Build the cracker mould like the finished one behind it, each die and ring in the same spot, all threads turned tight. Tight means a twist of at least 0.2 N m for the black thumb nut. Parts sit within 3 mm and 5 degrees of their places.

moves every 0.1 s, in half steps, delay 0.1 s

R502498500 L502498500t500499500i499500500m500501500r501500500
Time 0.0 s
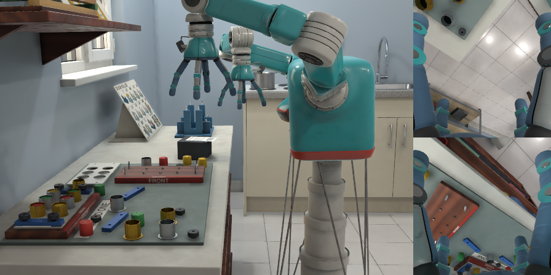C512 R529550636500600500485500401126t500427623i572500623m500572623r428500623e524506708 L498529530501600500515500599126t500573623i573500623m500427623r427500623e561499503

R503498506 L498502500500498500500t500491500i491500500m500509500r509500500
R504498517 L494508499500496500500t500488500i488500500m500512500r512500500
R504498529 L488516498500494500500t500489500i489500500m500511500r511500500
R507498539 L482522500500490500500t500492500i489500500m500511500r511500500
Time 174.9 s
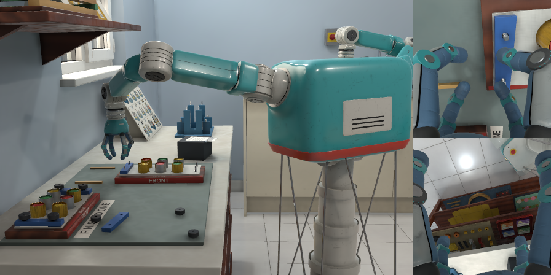C512 R635550718500600500410500455126t500427623i572500623m500572623r428500623e704513732 L417591639500600500583500556046t500530623i530500623m500471623r470500623e463514592

L427496519500564502500
L450498510500544502500
L475498505500524502500
L492498501
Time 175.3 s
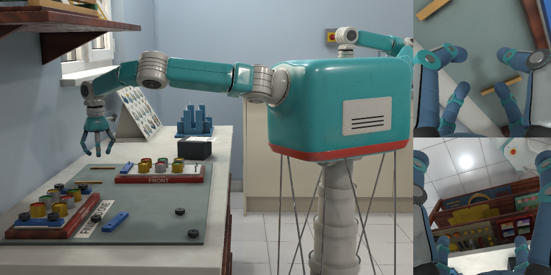C512 R635550718500600500410500455126t500427623i572500623m500572623r428500623e704513732 L403591643500600500598500518046t500530623i530500623m500470623r470500623e461520603

hold
hold
hold
B499500501
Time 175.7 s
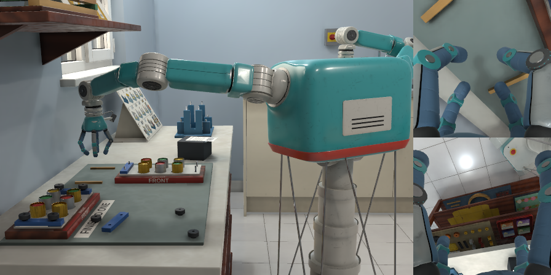C512 R635550718500600500410500455126t500427623i572500623m500572623r428500623e704513732 L403591643500600500599500516046t500530623i530500623m500470623r470500623e461520603

L500496498 B493500508
B483500523
L501494490 B471499540
R503494492 B460500554
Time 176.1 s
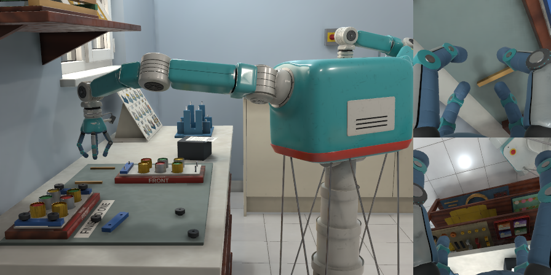C512 R633550714500600499413500450126t500427623i572500623m500572623r428500623e702513731 L406591626500600499598500522046t500530623i530500623m500470623r470500623e466520589

R501496496 L503496492 B452500565
L502498498 B448501576
B448501582
R498498500 B450502585
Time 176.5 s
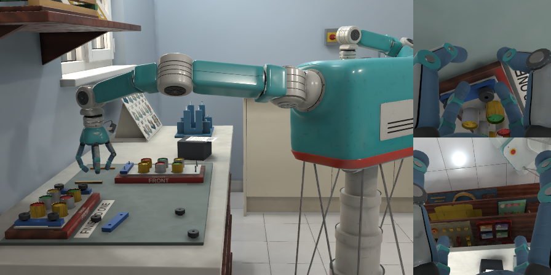C512 R632550699500600500422500438126t500427623i572500623m500572623r428500623e697513727 L421591577500600500593500536046t500530623i530500623m500470623r470500623e486520550

B456503583
B464504576
B475505565
B487505548
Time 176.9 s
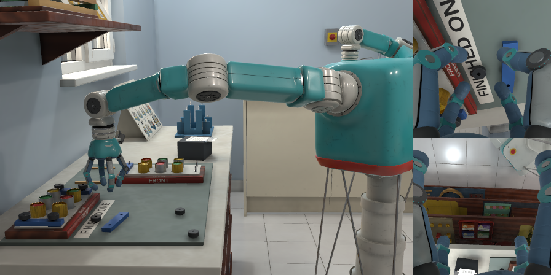C512 R629549688500600500431500428126t500427623i572500623m500572623r428500623e689513725 L437590538500600500587500549046t500530623i530500623m500470623r470500623e505520521

R498500504
L497500506
R506498503 L499496508
hold
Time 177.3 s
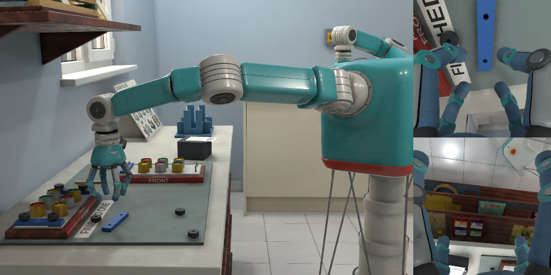C512 R625550688500600499435500424126t500427623i572500623m500572623r428500623e683513727 L440591529500600500585500553046t500530623i530500623m500470623r470500623e509520514

hold
hold
hold
hold
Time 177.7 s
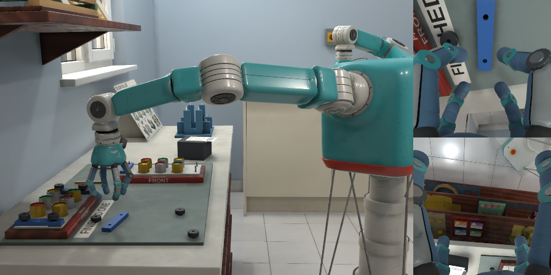C512 R625550687500600499435500424126t500427623i572500623m500572623r428500623e683513727 L440591529500600500585500553046t500530623i530500623m500470623r470500623e509520514

hold
L507516505t500504500i504500500m500496501r496500501 B500500500
L513538510500502500500
L511550507r497500500
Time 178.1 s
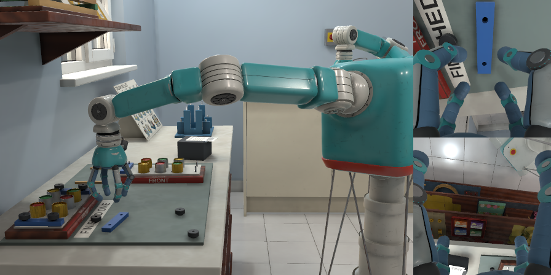C512 R625550688500600499435500424126t500427623i572500623m500572623r428500623e683513728 L441595530500600499585500553051t500533623i532500623m500468623r468500623e509521514

L506550503m500498500
L502546500
L500542500
L500532498
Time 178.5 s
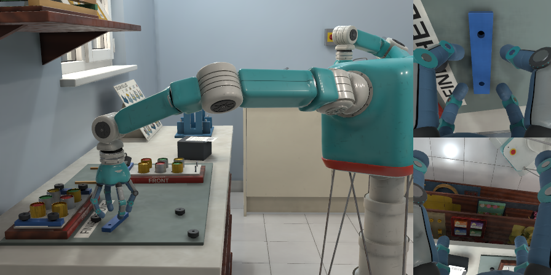C512 R625550687500600499435500424126t500427623i572500623m500572623r428500623e683513727 L442605530500600500585500552054t500534623i534500623m500466623r466500623e508526515

L500520498
hold
L500500500
hold
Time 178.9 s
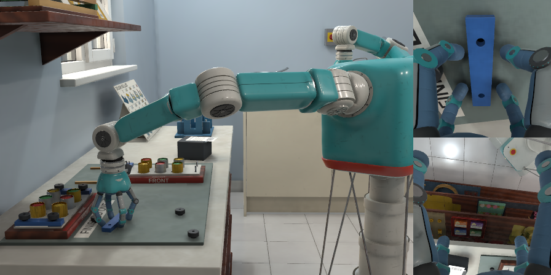C512 R625550687500600499435500424126t500427623i572500623m500572623r428500623e683513727 L442608530500600500585500552054t500534623i534500623m500466623r466500623e508528516

hold
Lt500496500i495500500m500505500r504500500
Lt500488500i487500500m500512500r512500500
Lt500488500m500512500
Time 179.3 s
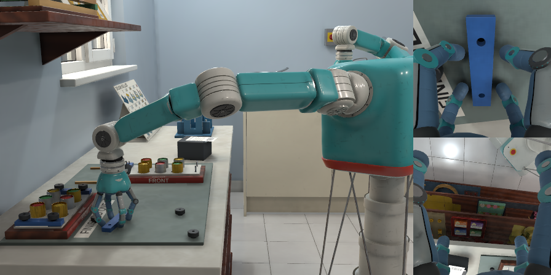C512 R625550687500600499435500424126t500427623i572500623m500572623r428500623e683513727 L442608530500600500585500552041t500527623i527500624m500472624r472500623e508528516

Lt500497499i496500499m500504499r504500499
Lt500495497i490500496m500510496r509500496
Lt500490495i483500492m500516492r515500493
Lt500487494i481500491m500519491r518500492
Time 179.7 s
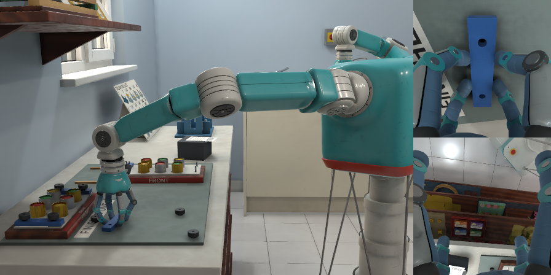C512 R625550687500600500435500424126t500427623i572500623m500572623r428500623e683513727 L442608530500600500585500552033t500524622i523500622m500477622r476500622e508528516

Lt500488495i483500492m500517493r517500493
Lm500516493
L502494500
L502486500
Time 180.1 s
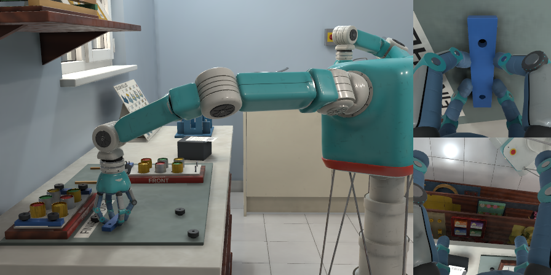C512 R625550687500600499435500424126t500427623i572500623m500572623r428500623e683513727 L442608530500600500585500552032t500523622i522500622m500478622r477500622e508528516

L500472498
L502454502
L510430517
L519416539
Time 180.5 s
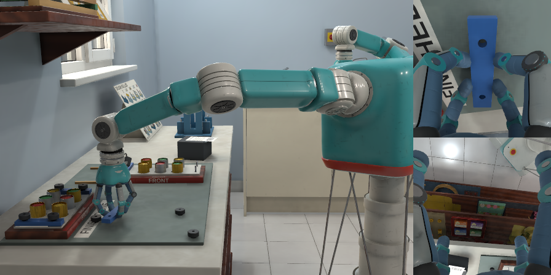C512 R625550687500600500435500424126t500427623i572500623m500572623r428500623e683513727 L443597533500600500585501552032t500523622i522500622m500478622r477500622e509523514

L535438573500498500500
L548468601
L552490614500496500500e496482516
L552496616500494500500e488488529
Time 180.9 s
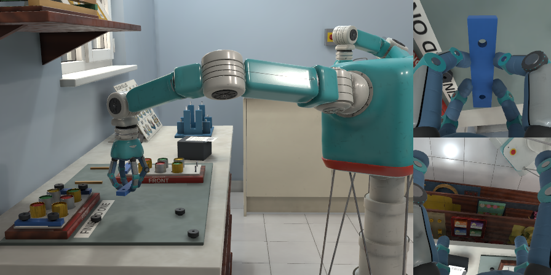C512 R625550687500600500435500424126t500427623i572500623m500572623r428500623e683513727 L451591551499600499584501554032t500523622i522500622m500478622r477500622e510517514

L554498616500494498500e485494536
L554498614500494498500e482500542
L554498616500492500500e481500550
L554496616502492500500i484501493r516501493e480500558
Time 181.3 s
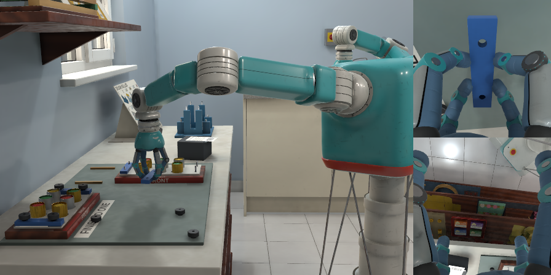C512 R625550687500600500435500424126t500427623i572500623m500572623r428500623e683513727 L464591579500600499581501559032t500523622i522500622m500478622r477500622e507516523

L554496614502494500500i484501493r516501493e482500564
L554498614500494500500i484501493r516501493
L554498614500494500500i484501493r516501493
L552496616502492500500i484502493r516502493
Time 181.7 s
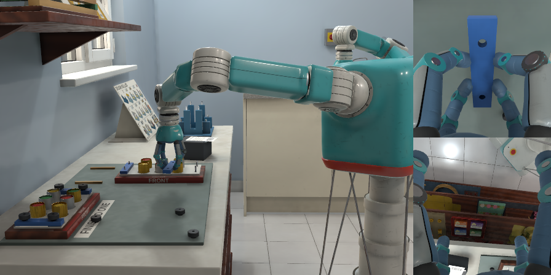C512 R625550687500600500435500424126t500427623i572500623m500572623r428500623e683513727 L474591601500600499579501562032t500523622i522500622m500478622r477500622e503516538

L552498614502492500500i484502492r516502493
L552498610500494500500i484502492r516502493
L546500599500494500500i484502493r516502493
L538504581500494500500i484502493r516502493e508506576
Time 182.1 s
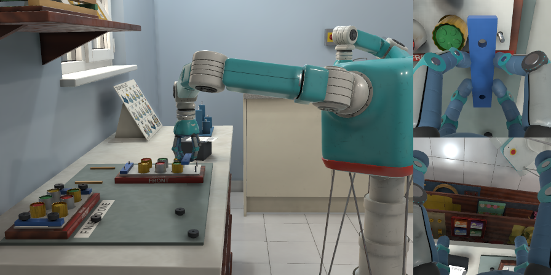C512 R625550688500600500435500424126t500427623i572500623m500572623r428500623e683513727 L486592627500600499575501566032t500523622i522500622m500478622r477500622e503519557

L527510556502494500500i484502493r516502493e507508555
L518512535i484502493r516502493e506506535
L508508513i484502493r516502493e502506518
Li484502493r516502493e499504504
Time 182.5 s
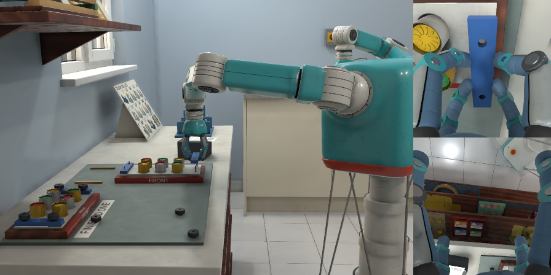C512 R625550688500600499435500424126t500427623i572500623m500572623r428500623e683513727 L489594634500600500574500568032t500523622i522500622m500478622r477500622e504520566

L500498498500500500500i484502493r516502493
Li484502493r516502493
Li484502493r516502493
L502498498i484502493r516502493
L502508498500498500500i484502493r516502493
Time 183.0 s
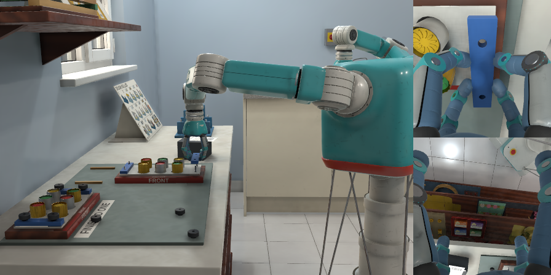C512 R625550687500600499435500424126t500427623i572500623m500572623r428500623e683513727 L489594633500600500574500568032t500523622i522500622m500478622r477500622e504520566

L504522501i484503493r516503493
L504528501i484503493r516503493
L502528500i484503493r516503493
L500522500i484503493r516503493
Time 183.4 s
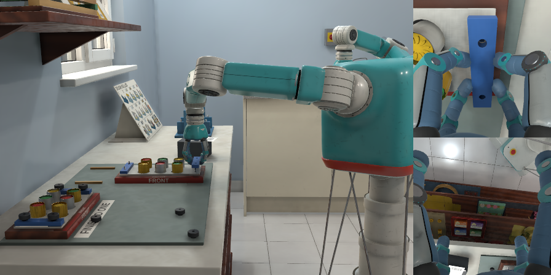C512 R625550688500600499435500424126t500427623i572500623m500572623r428500623e683513727 L489599634500600500573500568032t500523622i522500622m500478622r477500622e504523567

L502514498i484503493r516503493
L502506498i484503493r516503493
Li484503493r516503493
Li484503493r516503493
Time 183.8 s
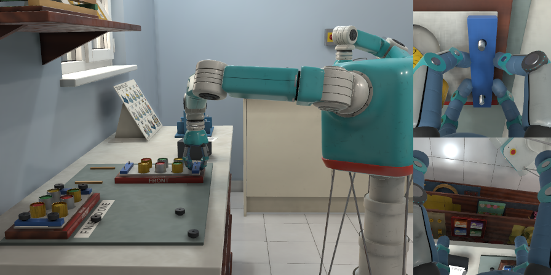C512 R625550687500600499435500424126t500427623i572500623m500572623r428500623e683513727 L489602634500600500573500568032t500523622i522500622m500478622r477500622e504525567

Li484503493r516503493
Lt500491497i488502495m500512495r513502495
Lt500497499i496501499m500504499r504501499
Lt500501500i501500500m500499500r499500500
L500498498t500502500i502500500m500498500r498500500
Lt500503500i503500500m500497500r497500500
hold
Lt500502500
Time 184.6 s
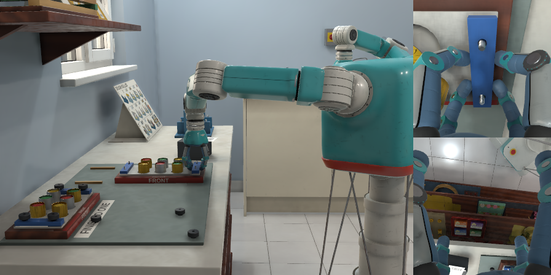C512 R625550687500600499435500424126t500427623i572500623m500572623r428500623e683513727 L489602634500600500573500568039t500527622i526500622m500474622r474500622e504525567

hold
L502494498t500500499i501500500m500499500
L501476496t500499500
L499454490500498500500t500500501i502500500m500498500r499500500
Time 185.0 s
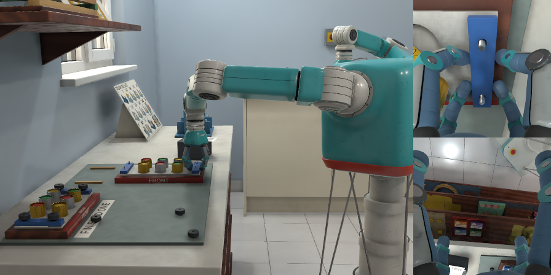C512 R625550687500600499435500424126t500427623i572500623m500572623r428500623e683513727 L489601633500600500573500568040t500527622i526500622m500473622r473500622e504524567

L499442460500490500500t500502501i503500500m500498500r498500500
L495444427500480500500i503500501m500497501r498500501
L491464396500462500500r498500501
L491484382500450500500t500501501
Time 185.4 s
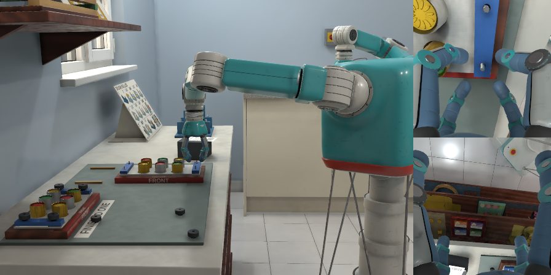C512 R625550687500600499435500424126t500427623i572500623m500572623r428500623e683513727 L488591623500600500565500576044t500529623i529500623m500471623r471500623e503516552

L492496376500444500500t500501500e510474390
L492498376500442500500t500501500
L492496376500442500500
L490498374500444500500
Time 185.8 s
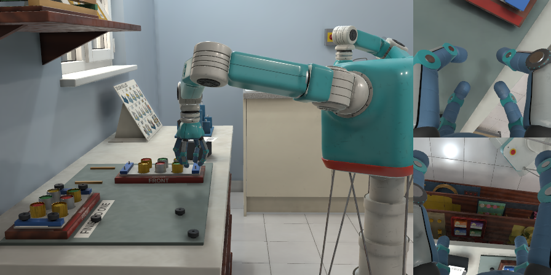C512 R625550687500600499435500424126t500427623i572500623m500572623r428500623e683513727 L486591596499600500528500596046t500530623i530500623m500470623r471500623e506512528

L490498376500444500500
L489496378500442500500
L491496378500442498500
L491498380500444498500
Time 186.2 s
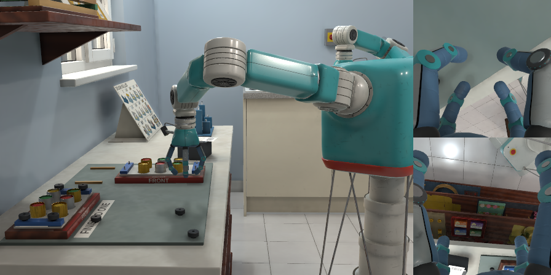C512 R625550687500600499435500424126t500427623i572500623m500572623r428500623e683513727 L484590569499600500485500599046t500530623i530500623m500470623r471500623e516510507

L491502394498444500500
L493506412498446500500
L496510439500458500500
L497512463500472500500
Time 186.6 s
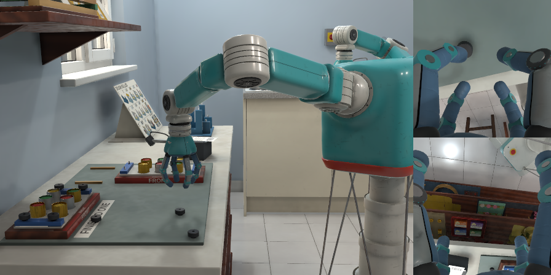C512 R625550687500600499435500424126t500427623i572500623m500572623r428500623e683513727 L482592548500600500447500585046t500530623i530500623m500470623r471500623e524510496

L498508484500486500500
L501502494
hold
hold
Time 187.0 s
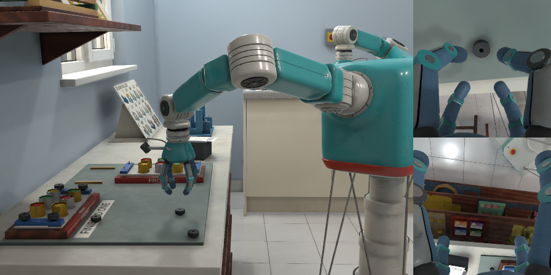C512 R625550687500600499435500424126t500427623i572500623m500572623r428500623e683513727 L482593545500600500440500580046t500530623i530500623m500470623r471500623e525510495

L500516500t500497500i497500500m500503500r502500500
L500534500t500496499i494500498m500506498r506500498
L500544500t500498500i498500500m500502500r502500500
L500544500t500496499i493500498m500506498r507500498
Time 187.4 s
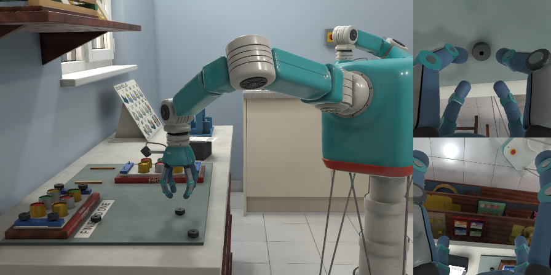C512 R625550687500600500435500424126t500427623i572500623m500572623r428500623e683513727 L482598545500600500440500580040t500527623i526500623m500474622r473500622e523511497

L500540498t500501501i501500501m500499501r499500501
L500532498t500500501
L502524500
L502516500
